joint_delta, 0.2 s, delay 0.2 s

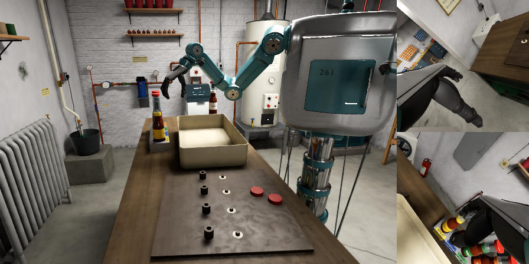R joints -22 32 80 119 43 -100 2, 154 -650 265, -1 -1 -100, 67 -74 0, 55, tips 15 12 124, 24 81 125, 6 82 126. L joints 64 38 -68 125 38 -97 73, 436 129 260, 0 0 -100, -100 0 0, 96, tips 15 12 123, 21 -106 124, 4 -106 125. Torso joints 473. Base. Camera 1066 -166 453, -87 -35 -34, -37 93 -1

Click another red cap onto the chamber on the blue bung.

R512426379613502524503501t500500500i500500500m500500500 L500500500500500501500500 B500500500
